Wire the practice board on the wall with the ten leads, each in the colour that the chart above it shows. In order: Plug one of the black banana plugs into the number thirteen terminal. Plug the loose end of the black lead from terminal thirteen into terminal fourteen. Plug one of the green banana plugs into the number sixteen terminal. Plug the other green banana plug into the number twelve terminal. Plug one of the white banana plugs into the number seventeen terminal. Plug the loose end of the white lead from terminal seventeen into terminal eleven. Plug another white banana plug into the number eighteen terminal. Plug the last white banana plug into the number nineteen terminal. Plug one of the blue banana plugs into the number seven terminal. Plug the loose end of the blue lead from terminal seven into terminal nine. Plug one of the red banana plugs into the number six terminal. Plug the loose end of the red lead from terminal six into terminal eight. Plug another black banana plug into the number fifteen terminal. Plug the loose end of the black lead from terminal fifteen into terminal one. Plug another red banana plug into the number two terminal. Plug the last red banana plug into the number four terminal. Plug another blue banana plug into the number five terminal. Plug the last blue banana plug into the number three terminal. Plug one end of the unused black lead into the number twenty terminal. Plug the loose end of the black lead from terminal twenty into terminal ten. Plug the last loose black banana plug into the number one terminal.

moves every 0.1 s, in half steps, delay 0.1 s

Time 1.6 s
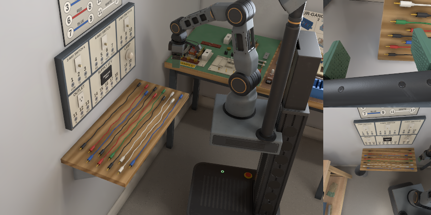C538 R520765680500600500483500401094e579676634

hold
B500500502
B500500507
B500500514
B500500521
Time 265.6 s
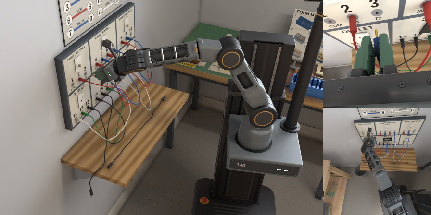C538 R436720580423554535542500591011e559686567

R493502504
hold
hold
hold
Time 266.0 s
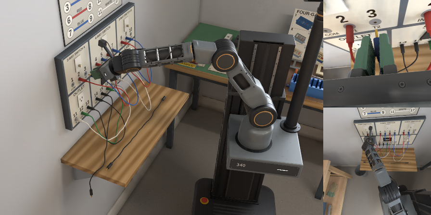C538 R433721582423553535541500591011e556688567

R494498502500502500500
R489498505501504502500
R487500506
R489500505
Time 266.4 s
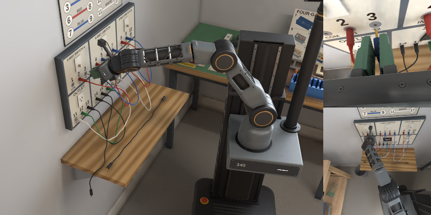C538 R432720583423553536543500590011e555689567

R489498505
R487500506
R491502505
hold
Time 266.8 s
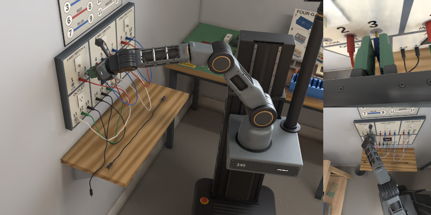C538 R429720584423553536543500590011e552691568

hold
R489502505
R482502509501500502500
R478502510
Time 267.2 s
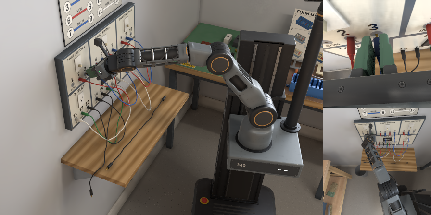C538 R428720584423553536543500590011e551692568

R480502510
R478504510503500503500
R480504510
R480502510
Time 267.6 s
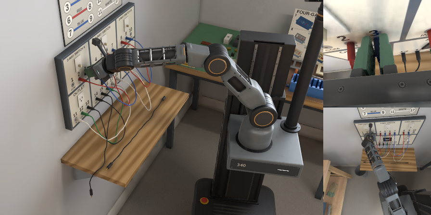C538 R427721585423553537543500590011e549694568

R478504512
hold
hold
R488502508501500504500
R495500503501500502500
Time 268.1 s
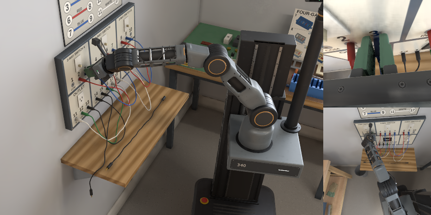C538 R427721585424553537543500590011e548694568

R501500502
R504500501
R504500499500502500500
hold
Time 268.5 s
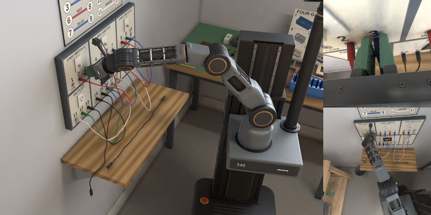C538 R427721585423552536543500590011e550693568

R504500501
hold
R504500499499500498510
R504500499499500498507
R504500501
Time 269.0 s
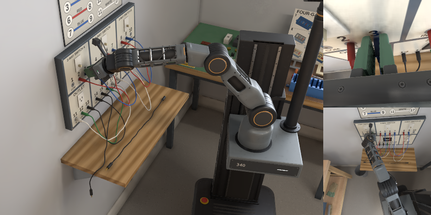C538 R427721585423553536543500590011e550693568

hold
R506496498
R524486487
R543474476502498501506
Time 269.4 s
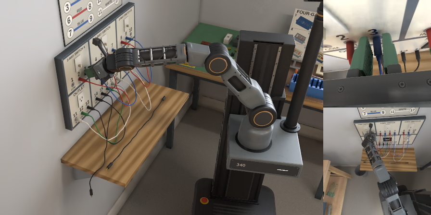C538 R427720585424553536543500590018e550693568

R552480463507488502500
R547498452511476503528
R539512444511470503500
R534520443511468501500
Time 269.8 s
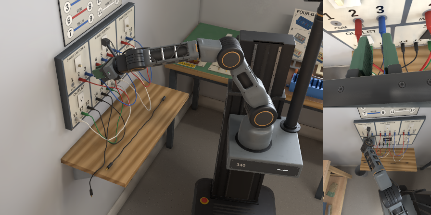C538 R437717577419550532535496594023e562685566

R530528442511468501500
R526530443511466501500
R526532441509466502500
R526532441507466502500
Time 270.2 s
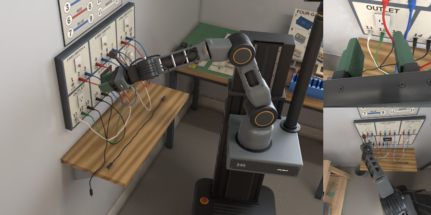C538 R444723565413547515511488599046e569681565

R526532441504466501500
R526530443504466501500
R526532443504466501500
R526534443502466501500
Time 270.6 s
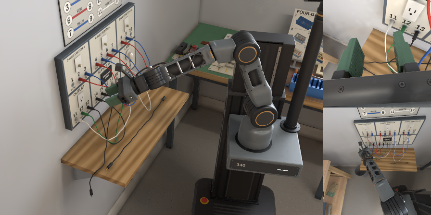C538 R449729552411545494485483597046e573679565

R526534443502464499500
R527536445501464498500
R526544450501466496500
R520550453500466494500
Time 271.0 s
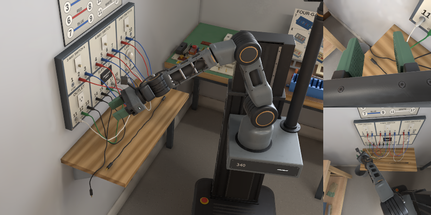C538 R455736539416546472460481590046e573679565

R514560461500466492500
R510566468497466490500
R504572478497466488500
R497576488497466488500
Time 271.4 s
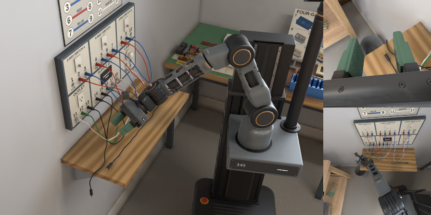C538 R458749530428550452437484576046e567682564

R491578498495468489500
R488580503493468489500
R488578508493468489500
R484578510493470489500
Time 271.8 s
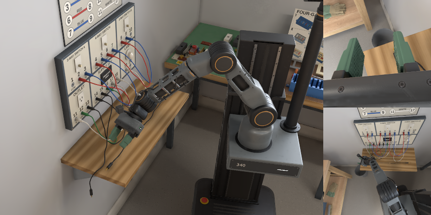C538 R457767529447553434419493559046e552691566

R478576518494476491500
R471572524495484495500
R470556527
R475538523
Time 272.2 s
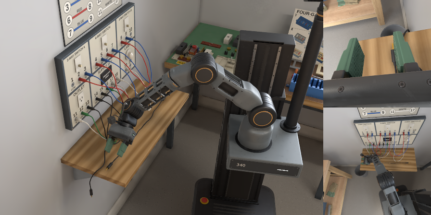C538 R452783533464553423409500542046e538706570

R487518512
R495506505
hold
hold
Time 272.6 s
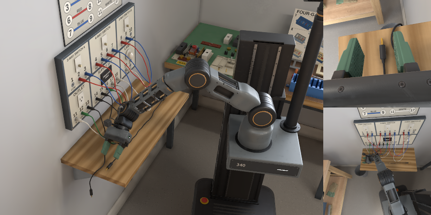C538 R448789536464553423409500542046e534712572

R498528499500502500473
R495554497500506500500
R496552499
R500532500
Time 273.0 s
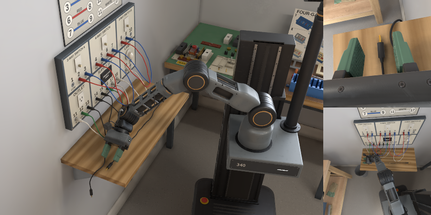C538 R448795536463553424410501544040e532715571

R501520502
R500516500
hold
hold
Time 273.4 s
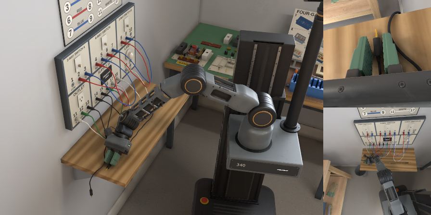C538 R447800536462553424410500545018e530719571

R500504500502500499481
hold
hold
hold
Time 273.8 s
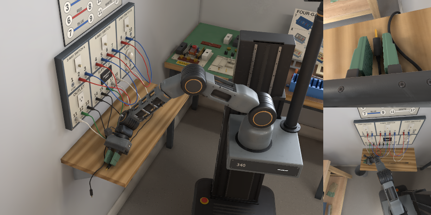C538 R447800536462553424410500545019e530719571

hold
hold
hold
hold
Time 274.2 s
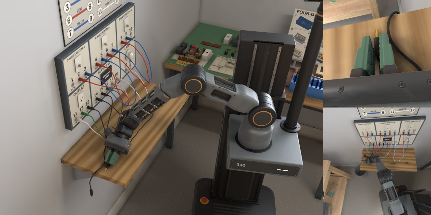C538 R447800536462553424411499545011e530719571

hold
hold
hold
hold
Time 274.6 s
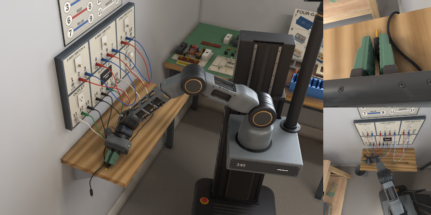C538 R447800536462553424411499545011e530719571

R503478497
R512452497499500498500
R540440495498504494500
R570448498499510488500
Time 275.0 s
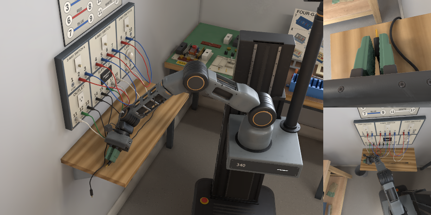C538 R449794536462553424411500545011e532715571

R577456523501518487500
R570460552501526487500
R556460576500532492500
R544458586501534496500
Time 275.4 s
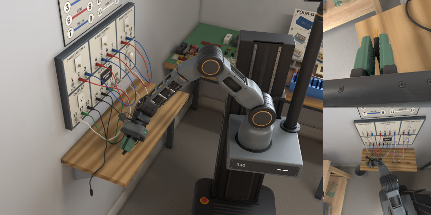C538 R465784543455556431420508559011e545698572

R537458590501534498500
R533460593501534498500
R531460593500536500500
R531460591502536501500
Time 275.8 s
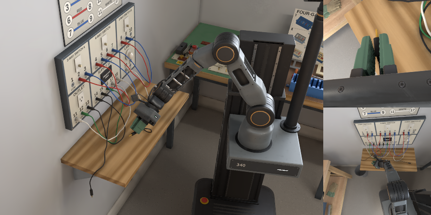C538 R473775563440557445438509578011e559686577

R530460589503536503500
R531460591503536503500
R531462591503536503500
R531466591503536505500
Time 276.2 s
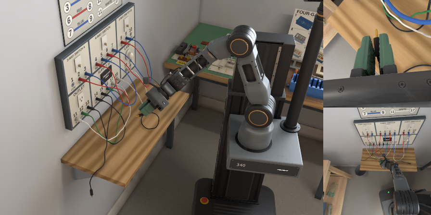C538 R480766582426556464460507592011e573680579

R531470591503536503500
R531476593501536502500
R534480594501536502500
R534486594502536501500
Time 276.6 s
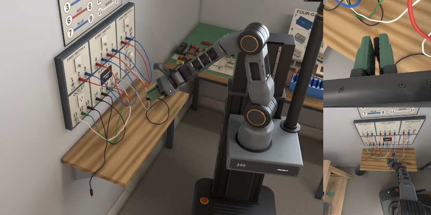C538 R488760602418555485486505599011e583676579

R534490594502536499500
R534492596500536500500
R535494598500536500500
R535494600500536500500
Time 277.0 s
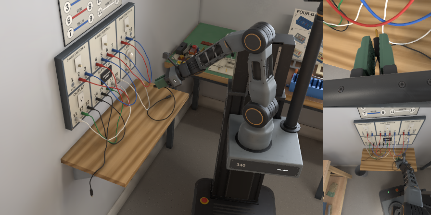C538 R496758623416554508512505599011e588676579

R530494604500536500500
R520496606500534500500
R490500600500526500500
R458502590501516502500
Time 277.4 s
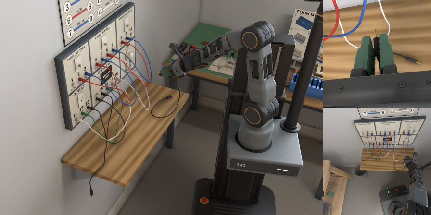C538 R501757645421554528537505593011e587676583

R428508571501508502500
R411512553
R406516542
R411518539502500499500
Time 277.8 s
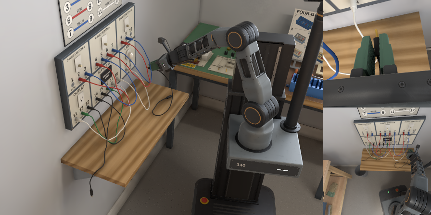C538 R486759660422554532541506591011e576682594

R428516532
R448512522
R472504512
R490500503
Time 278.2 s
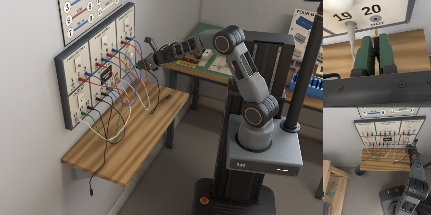C538 R472762666422554532541505591011e565690601

hold
hold
hold
hold
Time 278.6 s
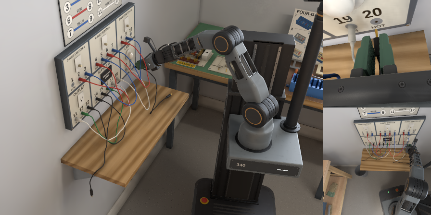C538 R471762666422554533541505591011e564691602

R493500504500502500500
R488500509
R488500508
R489500505
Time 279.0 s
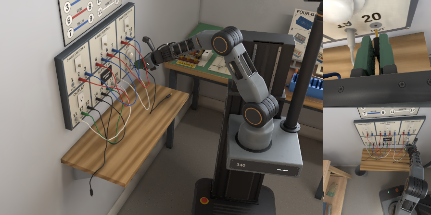C538 R470762667422554533542505591011e563692602

R487500506
R485500506
hold
hold
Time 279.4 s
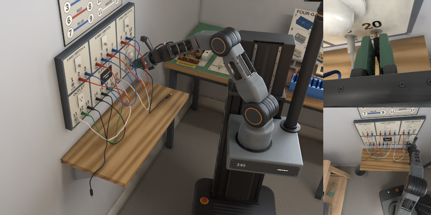C538 R468762668422554533542505591011e562694603

hold
hold
R489502505
R480502510501500502500
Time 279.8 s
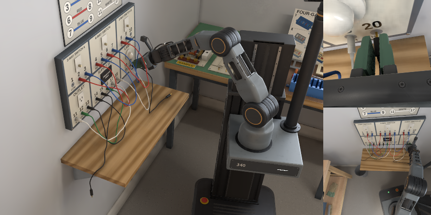C538 R468762668422554533542505591011e562694603

R478504510
R480502510
R476502511503500503500
R475502513
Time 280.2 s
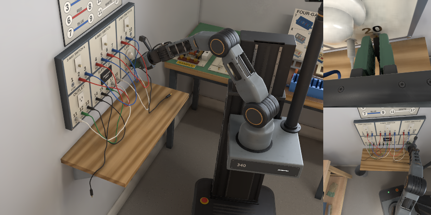C538 R466762669423554533542505591011e560695604

R473502514
R478502512501502504500
hold
hold
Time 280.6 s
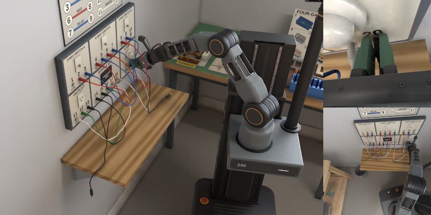C538 R465762669422553533542505590011e560696604

R488500508501500502500
R497500503500500500500
R500500500
R506498498
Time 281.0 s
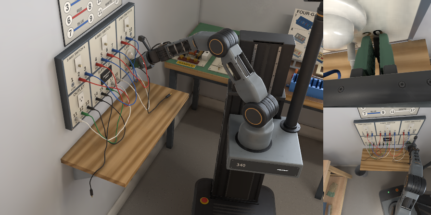C538 R465762669422554533542505590011e560695604

hold
hold
R506498498499500498510
R506498498499500498507
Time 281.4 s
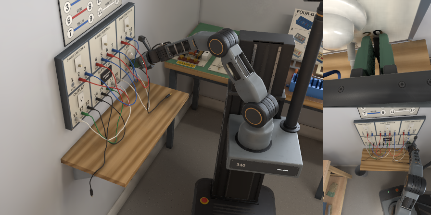C538 R465762669422553533542505590011e560695604

R506500498500500500500
hold
hold
hold
